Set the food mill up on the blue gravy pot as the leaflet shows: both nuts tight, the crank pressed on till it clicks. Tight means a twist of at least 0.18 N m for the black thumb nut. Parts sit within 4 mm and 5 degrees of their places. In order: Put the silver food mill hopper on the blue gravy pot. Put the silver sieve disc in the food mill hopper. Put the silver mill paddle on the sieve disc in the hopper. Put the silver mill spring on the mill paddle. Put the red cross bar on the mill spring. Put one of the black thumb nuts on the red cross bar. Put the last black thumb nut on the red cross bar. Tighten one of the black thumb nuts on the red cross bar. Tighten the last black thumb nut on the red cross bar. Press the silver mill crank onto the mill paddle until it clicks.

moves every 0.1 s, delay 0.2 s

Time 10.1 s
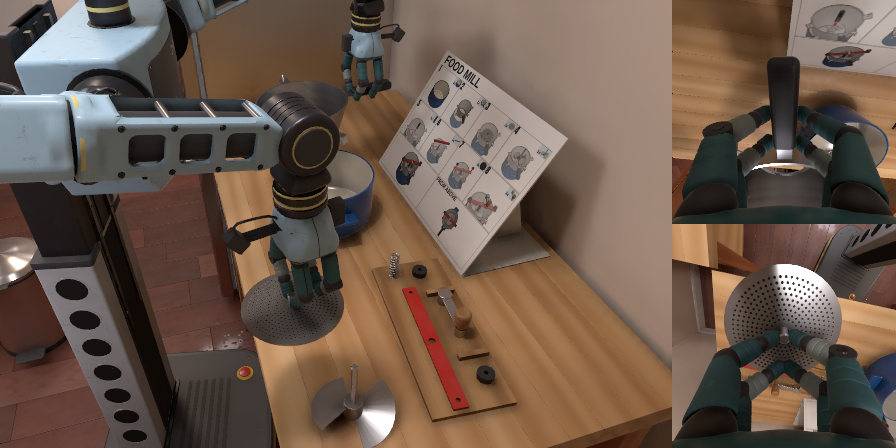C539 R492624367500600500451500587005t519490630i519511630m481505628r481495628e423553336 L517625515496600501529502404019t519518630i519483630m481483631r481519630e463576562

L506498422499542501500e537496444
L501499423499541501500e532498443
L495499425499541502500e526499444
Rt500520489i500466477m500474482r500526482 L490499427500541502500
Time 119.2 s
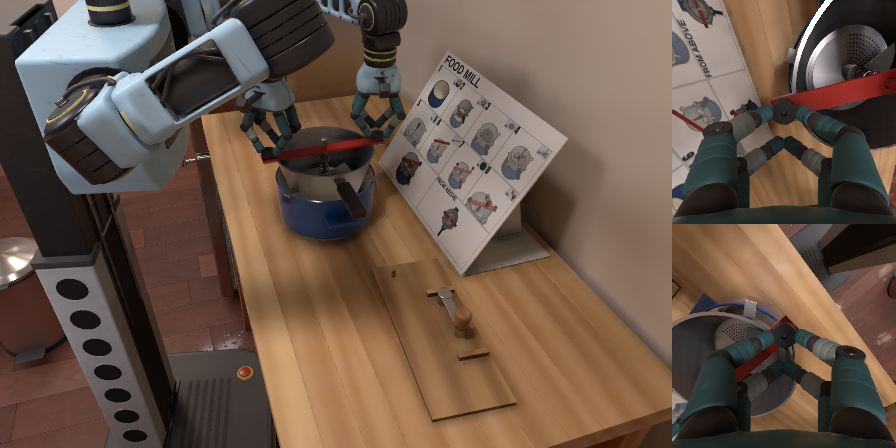C539 R471630471500600500409500541019t518483630i519518631m481505627r481495626e486553399 L522630488500600500400500495020t518518630i519482631m481494627r481506627e474579548

Rt500507498i500488496m500493497r500507497 Lt500497499i500505498m500502499r500498499
Rt500499500i500501500m500501500r500499500 Lt500501500i500499500m500499500r500501500
Rt499497500i500503500m500503500r500497500 L499499499t500503500i500497500m500497500r500503500
R499499499t500495500i500505500m500505500r500495500 Lt500505500i500495500m500495500r500505500
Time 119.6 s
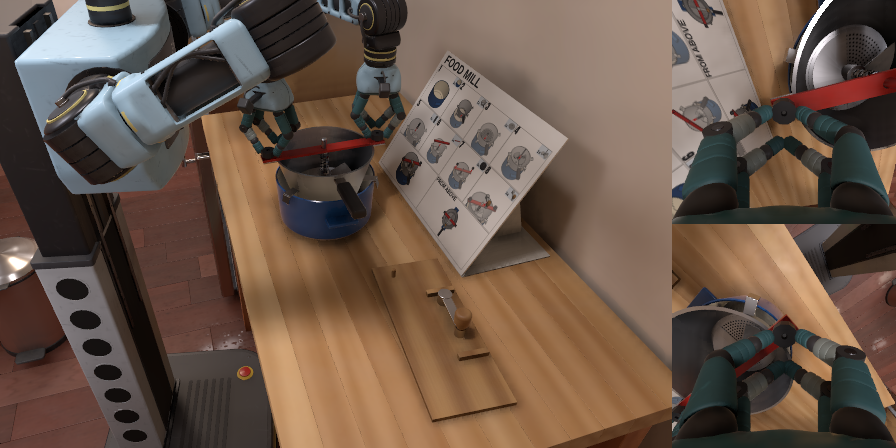C539 R471630471501600500407501537021t518482631i519519631m481506627r481494627e486553399 L521630488500600500400500495022t518519630i519481631m481493627r481507627e474579548

Rt500492500i500507500m500513502r500487502 Lt500508500i500494500m500487502r500513502
Ri500505500m500515503r500486503 Lt500504500m500486503r500514503
Rt500497500i500502500m500513503r500487503 Li500498500m500488503r500512503
Rm500508502r500492502 Lt500499501m500492502r500508502
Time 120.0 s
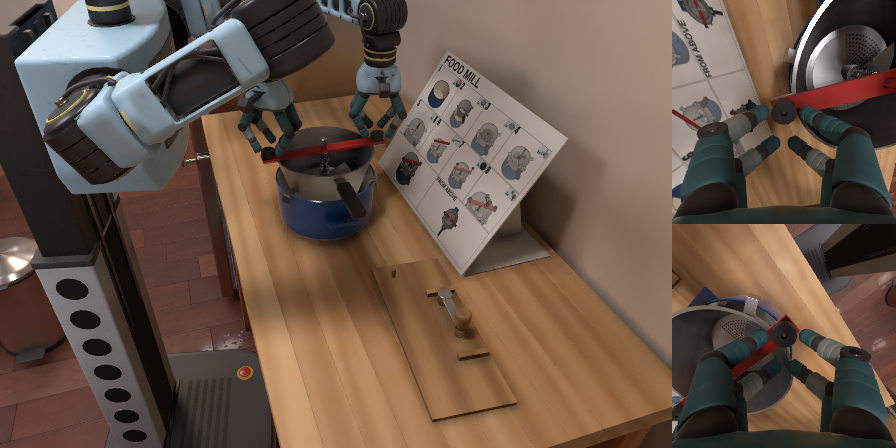C539 R471630471501600500407501537035t518474631i519526631m481516629r481484629e486553399 L522630488500600499400500495035t518526630i519475631m481483629r481517629e474579548

Rm500505501r500495501
Rr500497501 Lm500497501
hold
hold
R501480497 L498482501
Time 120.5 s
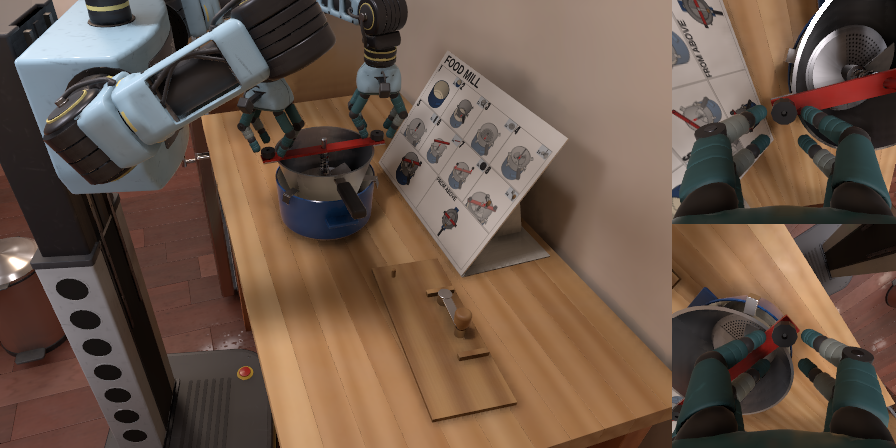C539 R471630471501600500407501537036t518474631i519526631m481525631r481475631e486553399 L522630488500600499400500495034t518525631i519474631m481475631r481525631e474579548

R507463493500499500500 L498466505
R523458479500495500500 L498454519
R538468465500491501500t501500500i500499500r500501500 L497455535
R552486453500488501500t501503500i500493499m500495499r500506499 L498469553501500500500
R560502447500487500500t500499500i500499500m500500501r500501500 L498485563
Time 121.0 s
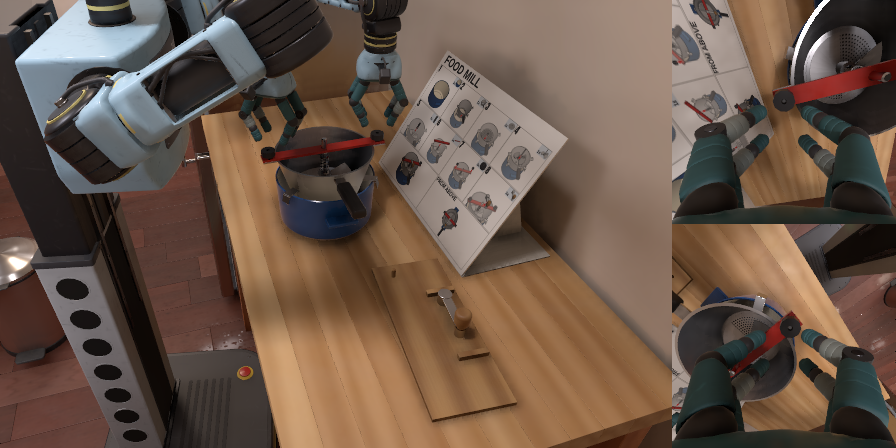C539 R475620468501600500406501534036t518474631i519526631m481525631r481475631e485551391 L521620491500600499400500495034t518525631i519474631m481475631r481525631e472574551

R563513445499486500500t500500501i500501500r500499500 L498498565
R564518445499486499500t500500501i500502500 L497504560
R563520444499486499500t500501500m500501500 L496505548
R563521443499486499500 L497504536
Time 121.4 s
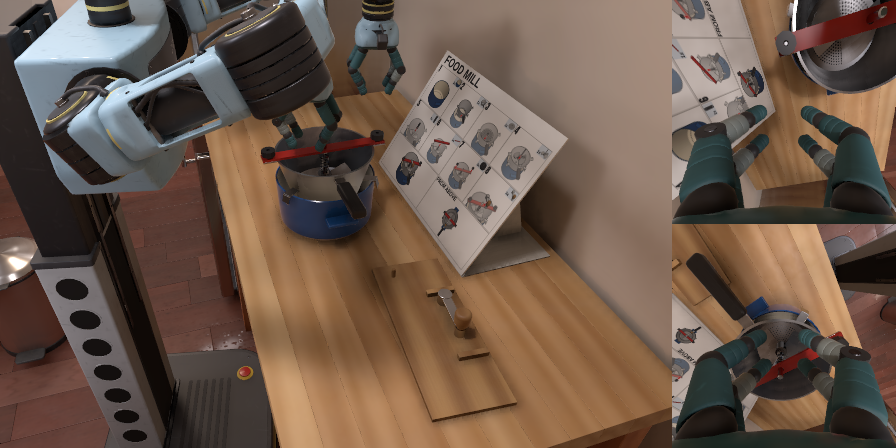C539 R494620452500600501402499520034t518474631i519524631m481524631r481476631e485558374 L521615510500600499400500495034t518525631i519474631m481475631r481525631e463575562

R562523443499486499500e494521473 L498502521
R562526444499487499500m500499500 Le496498503
R560532446499487499500 L499500504
R558537447499488499500
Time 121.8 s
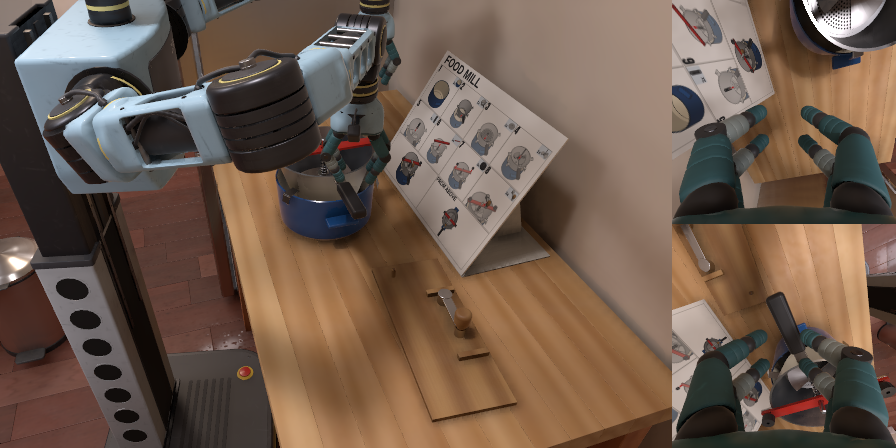C539 R515626434499600501400499505033t519475631i519524631m481525631r481475631e483565364 L520616521500600500400500495034t518525631i519474631m481475631r481525631e459576566

R555545450499488499500
R552549452499489499500i500499500m500499500r500501500
R547550457499489499500t500503500i500494499m500494499r500506499
R541548462499490499500t500501500i500499500m500501500r500501500
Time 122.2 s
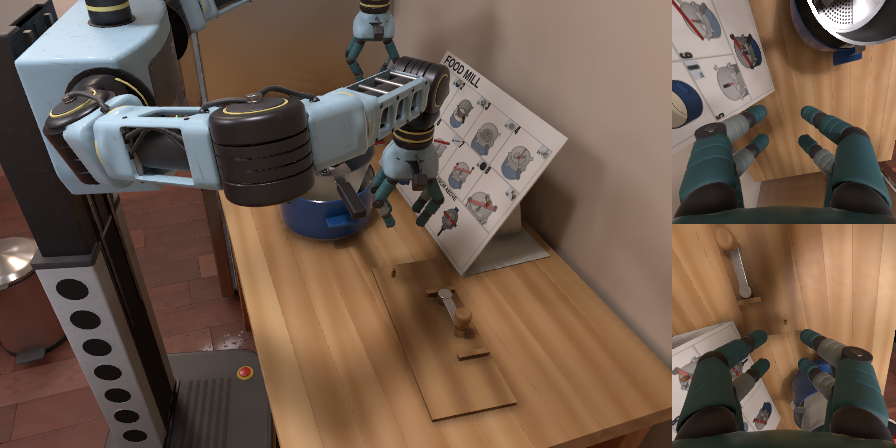C539 R533638418498600501400498492033t519475631i519524631m481524631r481475631e484573361 L520616522500600500400500495034t518525631i519474631m481475631r481525631e459575566

R531542471499492498500i500501500m500501500
R521534480
R511522489
hold
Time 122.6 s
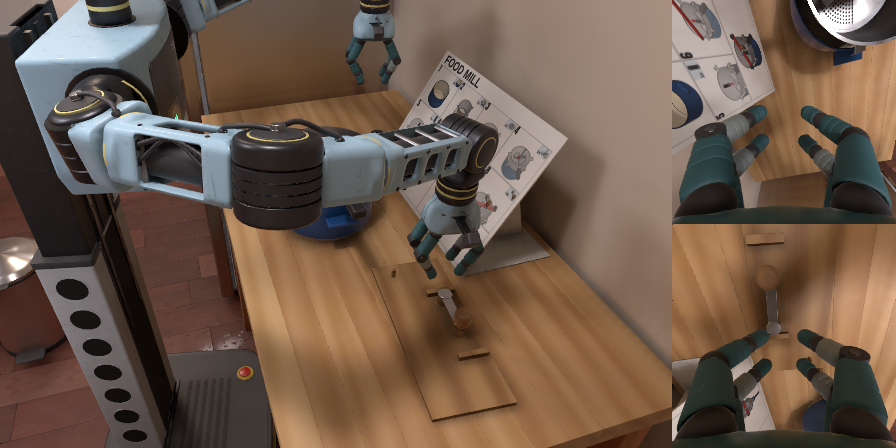C539 R546653407498600501402498481030t519476631i519523631m481523631r481477631e486581364 L521616522500600500400500495034t518525631i519474631m481475631r481525631e459575566

hold
hold
hold
R499512500m500499500
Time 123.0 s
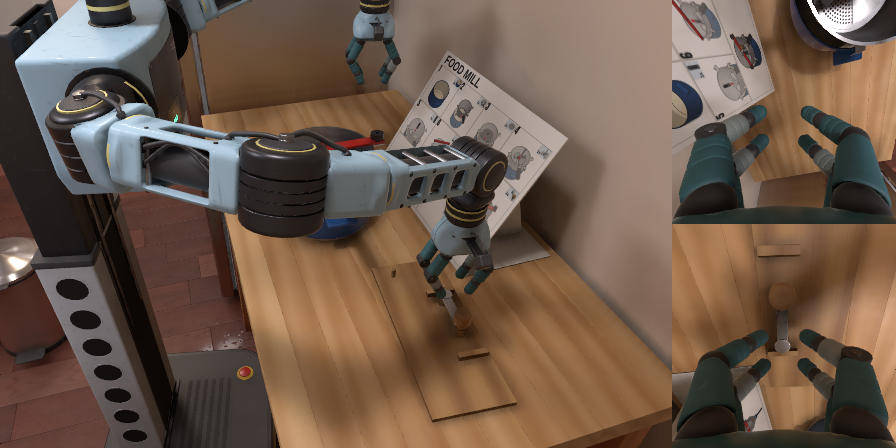C539 R549657405499600500402499480031t519476631i519524631m481523631r481477631e487582364 L520616522500600500400500495034t518525631i519474631m481475631r481525631e459575566

R499525500500501499500t500503499i500495499m500494499r500505499
R499532500t500499500i500500501m500499500r500499500
R499530500t500504500i500494499m500494499r500506499
R499520500t500499501i500501501m500502501r500498501
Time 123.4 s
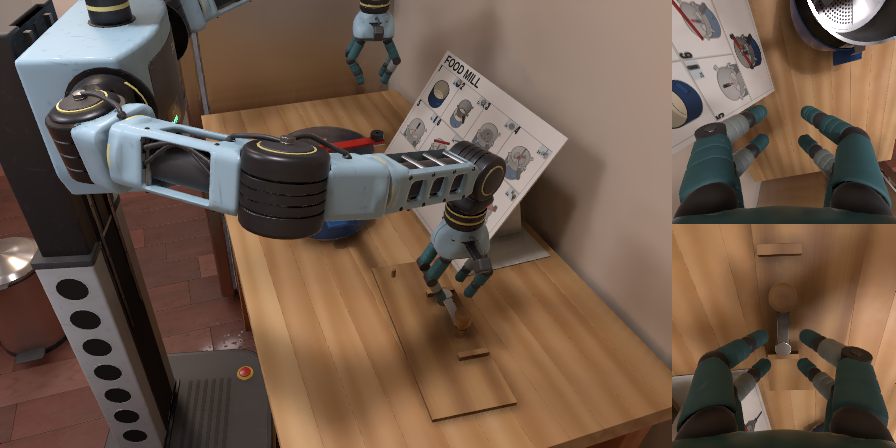C539 R549661405500600500402500481028t519477630i519522630m481521631r481478630e487585365 L520616522500600500400500495034t518525631i519474631m481475631r481525631e459575566

hold
hold
Rt500506500i500494500m500494500r500506500
R499500499t500505499i500497499m500496499r500504499
